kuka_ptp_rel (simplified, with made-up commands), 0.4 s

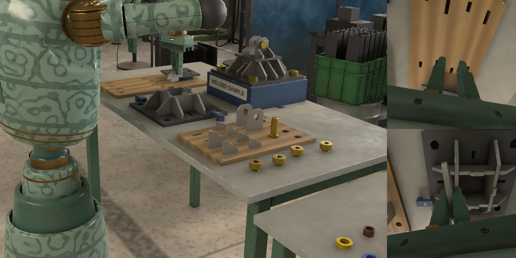R joints 105 26 -95 109 128 -105 103, 430 -72 985, -1 -1 -100, -22 98 -1, 8. L joints 71 60 -54 110 130 -133 -87, 457 328 981, 0 0 -100, 0 100 0, 20. Torso joints 305. Base. Camera -385 -1453 1376, 51 79 -35, 85 -53 2

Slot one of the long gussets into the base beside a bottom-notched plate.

R: PTP_REL {A1 6.42, A2 -7.15, A3 -4.75, A4 -6.53, A5 3.68, A6 5.46, A7 26.92}
R: GRIP(0.3)
L: PTP_REL {A1 -0.09, A2 0.00, A3 0.04, A4 -0.04, A5 -0.08, A6 0.05, A7 -0.09}
